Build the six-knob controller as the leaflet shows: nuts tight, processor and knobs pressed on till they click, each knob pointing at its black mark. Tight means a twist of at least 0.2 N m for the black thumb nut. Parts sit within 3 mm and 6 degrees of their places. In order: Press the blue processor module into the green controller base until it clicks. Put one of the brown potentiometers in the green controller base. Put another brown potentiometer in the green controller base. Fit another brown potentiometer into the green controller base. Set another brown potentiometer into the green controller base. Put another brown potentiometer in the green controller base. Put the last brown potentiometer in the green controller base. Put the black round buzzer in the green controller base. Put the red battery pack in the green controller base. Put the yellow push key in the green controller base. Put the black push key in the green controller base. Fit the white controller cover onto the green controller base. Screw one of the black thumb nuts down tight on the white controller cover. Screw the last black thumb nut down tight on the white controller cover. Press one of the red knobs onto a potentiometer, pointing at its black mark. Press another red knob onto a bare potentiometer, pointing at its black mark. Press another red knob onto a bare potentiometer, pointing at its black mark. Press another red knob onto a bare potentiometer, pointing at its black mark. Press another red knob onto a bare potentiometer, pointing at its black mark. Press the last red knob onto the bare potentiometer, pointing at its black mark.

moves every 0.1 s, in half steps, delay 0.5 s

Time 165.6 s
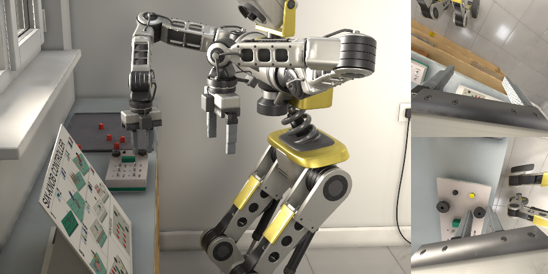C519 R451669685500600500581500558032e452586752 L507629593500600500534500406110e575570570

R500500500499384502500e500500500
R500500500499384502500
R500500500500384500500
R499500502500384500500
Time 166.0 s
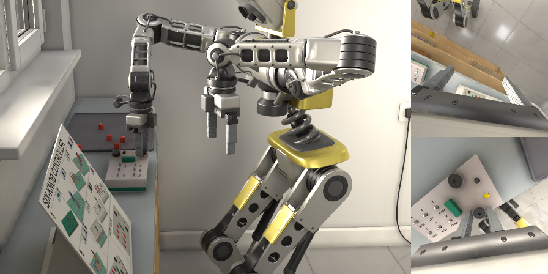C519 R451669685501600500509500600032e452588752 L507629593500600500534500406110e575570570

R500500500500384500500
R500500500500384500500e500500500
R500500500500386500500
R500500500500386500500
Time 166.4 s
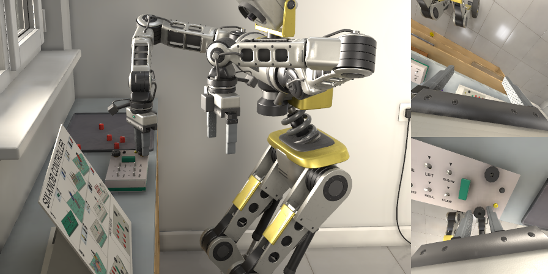C519 R451669685500600500430500571032e452588752 L507629593500600500534500406110e575570570

R500500500500384500500
R500500500500384500500e500502500
R500500500500384500500
R500500500500384500500
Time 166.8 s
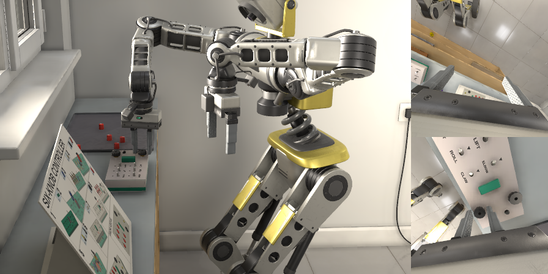C519 R451669685500600500400500493032e452589752 L507629593500600500534500406110e575570570

R500500500500384500500e500500500
R500500500500384500500
R500500500500384500500
R500502500500384500500
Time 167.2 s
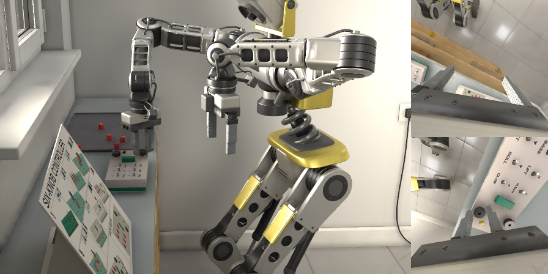C519 R451669685500600500440500420032e452590753 L507629593500600500534500406110e575570570

R500500500500384500500e500502500
R500500500500384500500
R500500500500392500500
R500500500500432500500
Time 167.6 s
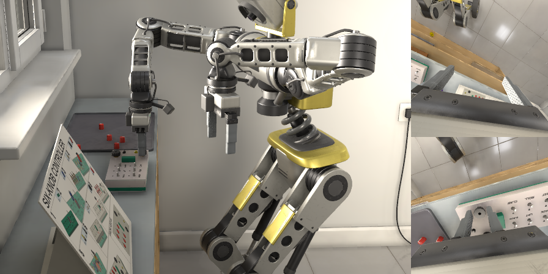C519 R451669685500600500523500403032e452591753 L507629593500600500534500406110e575570570

R500500500500476500468
R500500500
hold
hold
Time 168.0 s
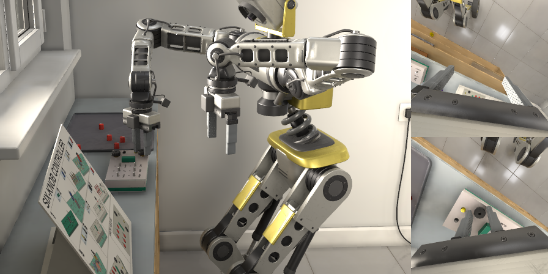C519 R451669685500600500589500454032e452592754 L507629593500600500534500406110e575570570

hold
hold
R500500500500544500500e501492493
R500500500500590500500
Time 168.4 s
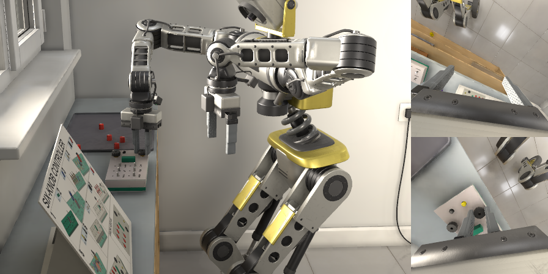C519 R451669685500600500596500472024e452592754 L507629593500600500534500406110e575570570

R500500500500606500500
R500500500501606498500
R500500500501608498500
R500500500500608500500e500494500
R500500500500608500500
R500500500500608500500
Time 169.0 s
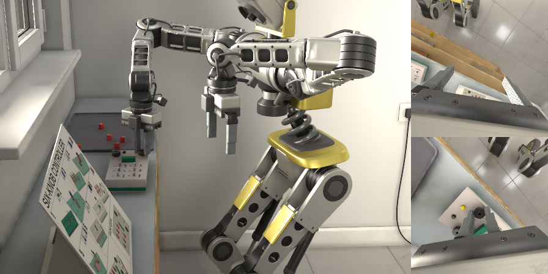C519 R451669685500600500576500435024e452591753 L507629593500600500534500406110e575570570

R499500502500608500500
R499500502500606500500e501494496
R499500502500608500500
R499500502500608500500
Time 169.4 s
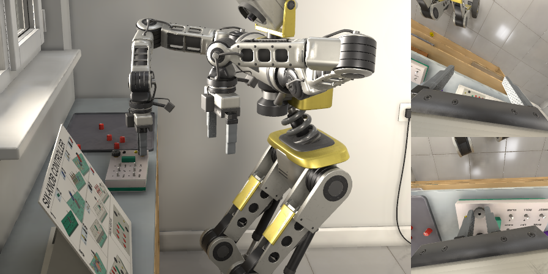C519 R451669685500600500507500400024e452590753 L507629593500600500534500406110e575570570

R499500502500608500500
R499500502500608500500e501492496
R499500502500608500500
R499500502501608498500
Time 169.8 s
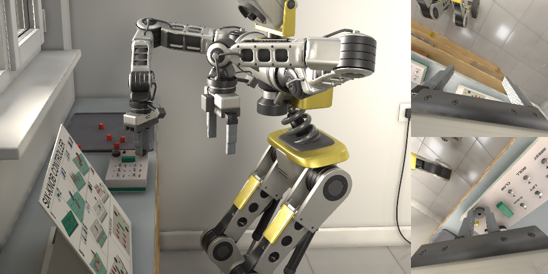C519 R451669685500600500433500426024e452590753 L507629593500600500534500406110e575570570

R499500502501608498500
R500500500500606500500
R500500500500606500500e501492493
R500500500500608500500
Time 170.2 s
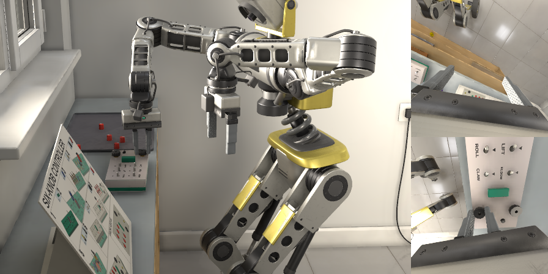C519 R451669685500600499400500497024e452589753 L507629593500600500534500406110e575570570

R500500500501608498500
R500500500501608498500
R500500500500608500500
R500500500500608500500e501492496
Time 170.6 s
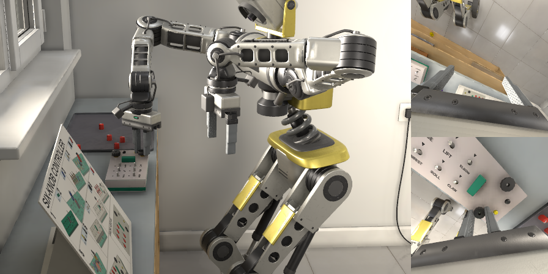C519 R451669685500600499428500570024e452588752 L507629593500600500534500406110e575570570

R500500500500608500500
R500502500500606500500
R500502500500606500500
R500502500500600500500
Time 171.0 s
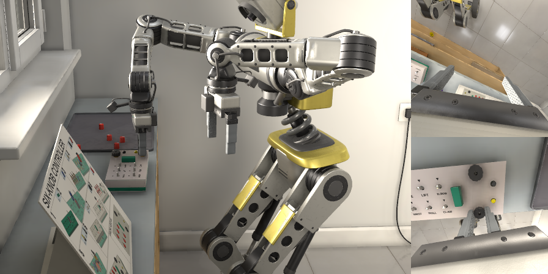C519 R451669685500600500501500600024e452588752 L507629593500600500534500406110e575570570

R500502500500564500500
hold
R500500500500504500500
hold
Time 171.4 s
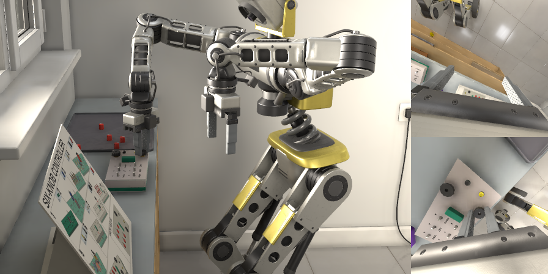C519 R451669685500600500572500569024e452587752 L507629593500600500534500406110e575570570

hold
R500500500500500500510
R500500500500500500509
hold
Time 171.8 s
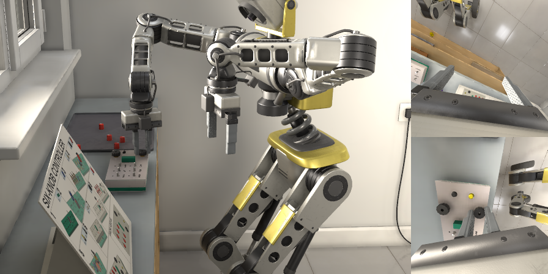C519 R451669685500600500593500537024e452587752 L507629593500600500534500406110e575570570

hold
R500500500500492500500
R500500500500452500500e501494496
R500500500500408500500
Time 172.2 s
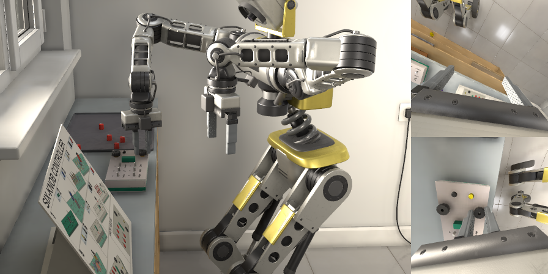C519 R451669685500600500593500537034e452587752 L507629593500600500534500406110e575570570

R500500500500388500500
R500500500500384500500
R500500500500384500500
R500500500500384500500e500500500
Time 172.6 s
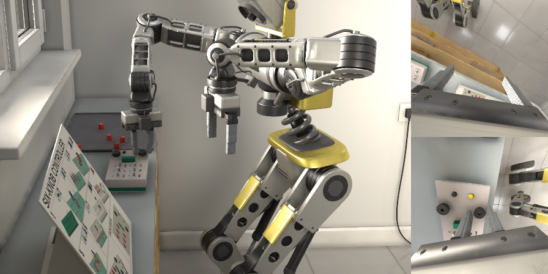C519 R451669685500600500590500543033e452586751 L507629593500600500534500406110e575570570

R499500502500384500500
R500500500500384500500
R500500500499384502500
R500500500499384502500
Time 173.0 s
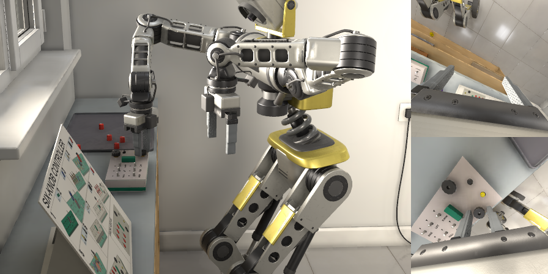C519 R451669685500600500530500595033e452588752 L507629593500600500534500406110e575570570

R500500500500386500500e500500500
R500500500500386500500
R500500500500384500500
R500500500500384500500
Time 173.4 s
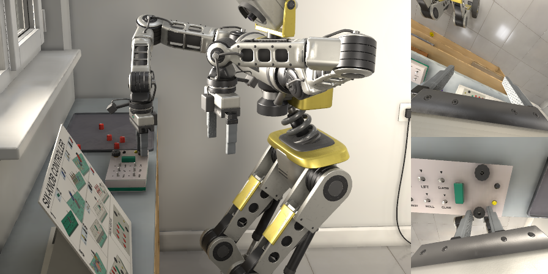C519 R451669685500600500447500585033e452589752 L507629593500600500534500406110e575570570

R498500499500384500500e500500500
R500500500500384500500
R500500500500384500500
R500500500500384500500
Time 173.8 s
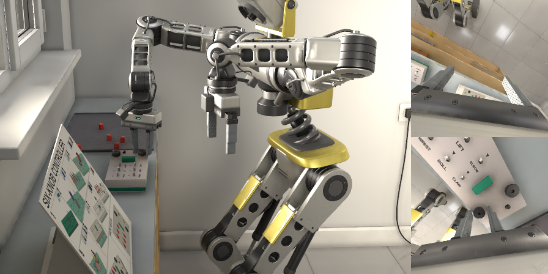C519 R451669685500600500401500515033e452590753 L507629593500600500534500406110e575570570

R500500500500384500500e500500500
R500500500500384500500
R500500500500384500500
R500500500500384500500e500500497
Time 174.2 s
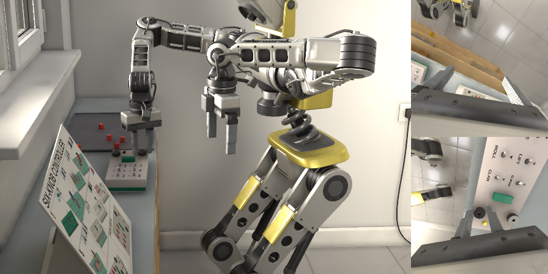C519 R451669685500600500425500434033e452590753 L507629593500600500534500406110e575570570

R500500500500384500500
R500500500500386500500
R500502500500386500500
R500500500500392500500e500500500
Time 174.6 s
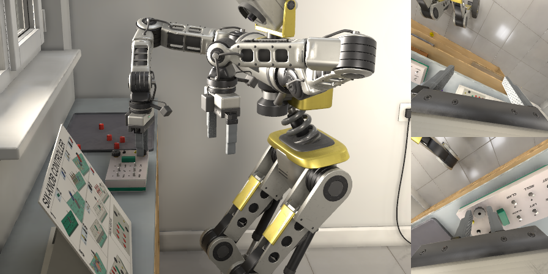C519 R451669685500600500502500400033e452591753 L507629593500600500534500406110e575570570

R500500500500432500500
R500500500500474500467
hold
hold
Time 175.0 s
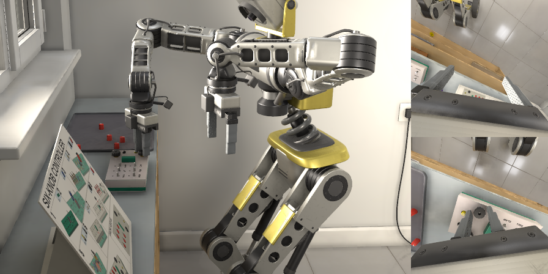C519 R451669685500600500577500436033e451592753 L507629593500600500534500406110e575570570

hold
hold
hold
R500500500500546500500
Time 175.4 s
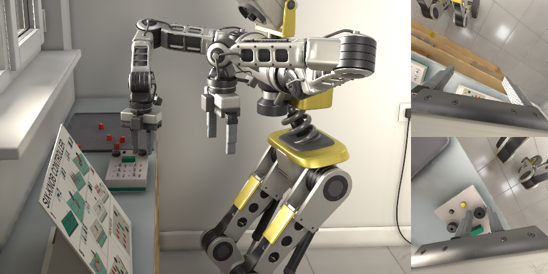C519 R451670685500600500596500473024e452591753 L507629593500600500534500406110e575570570

R500500500500590500500
R500500500500606500500e500496500
R500500500500608500500
R500500500500608500500
R500500500500608500500e501496496
